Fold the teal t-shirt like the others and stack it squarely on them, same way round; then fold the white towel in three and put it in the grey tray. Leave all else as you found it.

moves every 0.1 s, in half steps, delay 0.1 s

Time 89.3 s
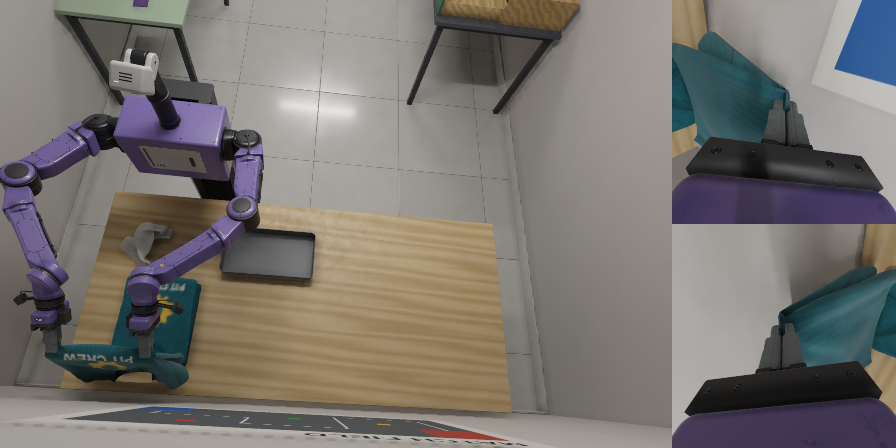C568 R329820275496557418502582557006e291793394 L392820272497557418498418443006e454797375

hold
R500502493 L499500491
hold
L500498500
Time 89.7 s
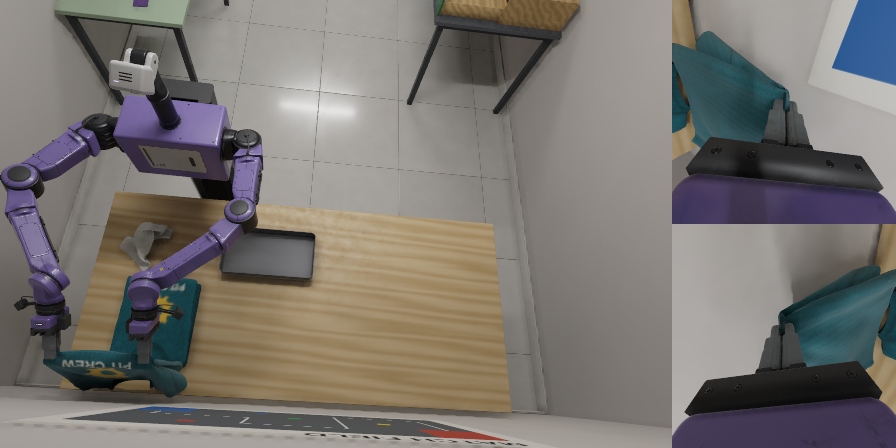C568 R328821272496553416502585553006e292795393 L391821269497554416498416446006e452800375

hold
hold
hold
hold
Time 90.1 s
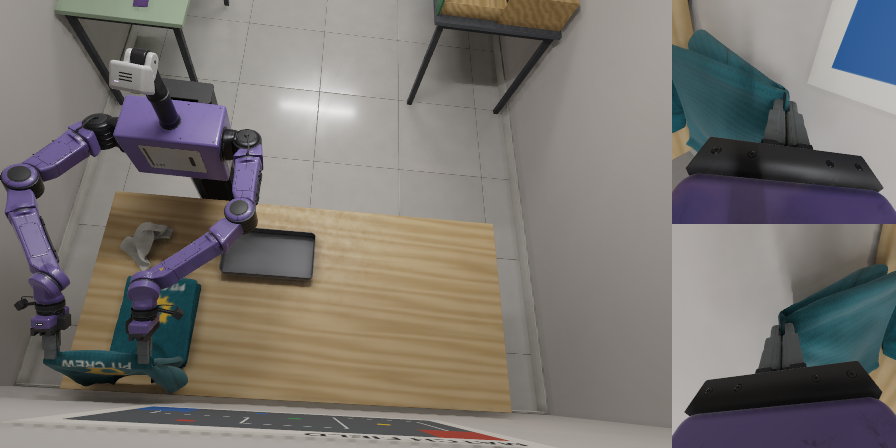C568 R328821272496553416502585553006e292795393 L391821269497553416498416447006e452800375

hold
hold
hold
hold
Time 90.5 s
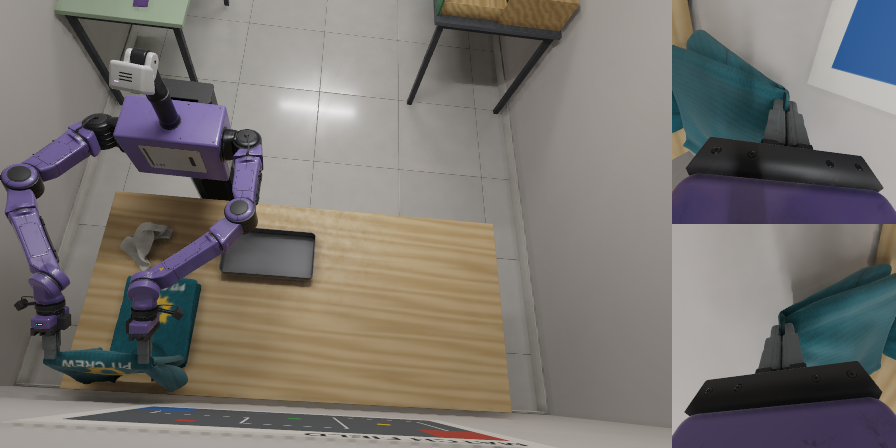C568 R328821272496553416502585553006e292795393 L391821269497553416498415447006e452800375

hold
hold
hold
hold
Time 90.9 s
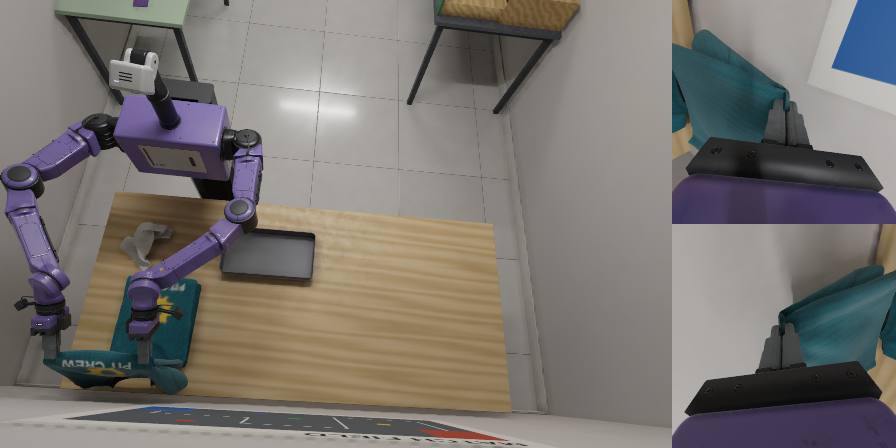C568 R328821272496553416502585553006e292795393 L391821269497553416498415447006e452800375

hold
hold
hold
hold
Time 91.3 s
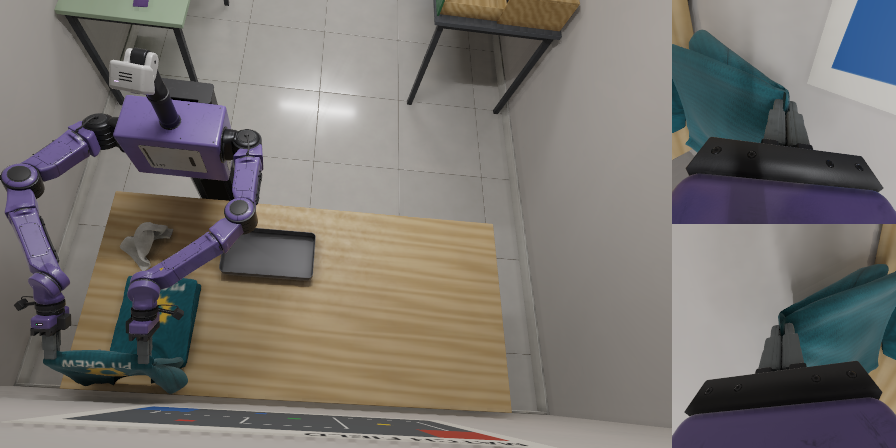C568 R328821272496553416502585553006e292795393 L391821269497553416498415447006e452800375

hold
hold
R499502496497500500500 L499504496497502500500
R500508490 L500510490
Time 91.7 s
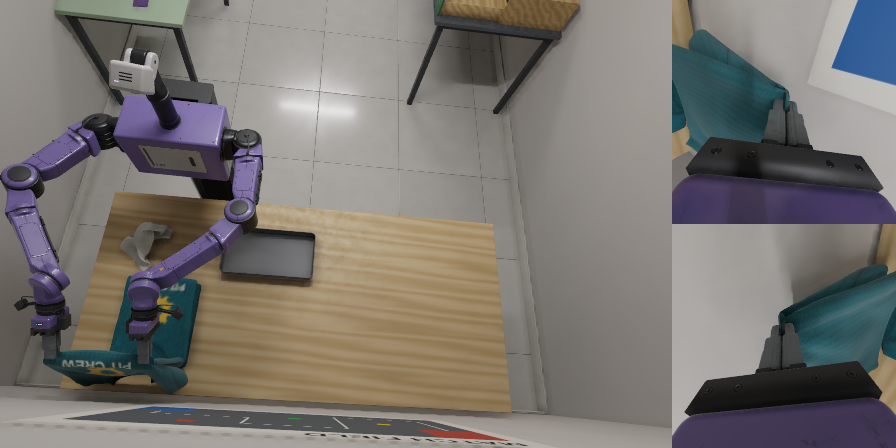C568 R328821272496553416502585553006e292795393 L391821269497553416498415447006e452800375

R500520483 L500522483
R500530476497500500500 L500530476496500501500
R500542473496500501500 L500542473
R498550474494500499500 L500548473496500501500
